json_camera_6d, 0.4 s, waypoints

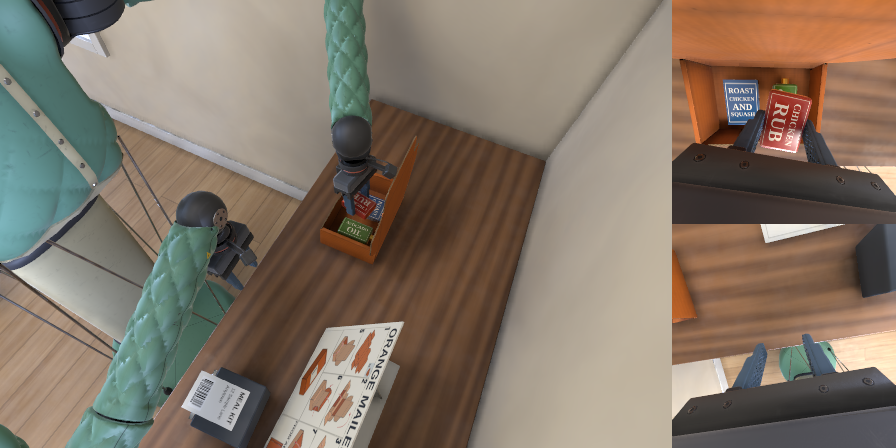R -202 110 868, 19 60 77, -41 77 -50, 51. L 55 -54 981, 10 62 78, -60 67 -45, 51. Base. Camera 1801, 3 -53 -85
{"right": {"position": [-0.202, 0.110, 0.868], "rotation": [0.894, 0.222, -0.390, -0.408, 0.766, -0.498], "gripper": 0.051}, "left": {"position": [0.055, -0.054, 0.981], "rotation": [0.796, 0.417, -0.438, -0.596, 0.666, -0.449], "gripper": 0.051}, "base": [0.000, 0.000, 0.000]}

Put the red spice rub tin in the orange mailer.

{"right": {"position": [-0.202, 0.110, 0.868], "rotation": [0.892, 0.221, -0.393, -0.408, 0.767, -0.495], "gripper": 0.051}, "left": {"position": [0.091, -0.096, 1.052], "rotation": [0.895, 0.280, -0.347, -0.428, 0.758, -0.493], "gripper": 0.045}, "base": [0.000, 0.000, 0.000]}
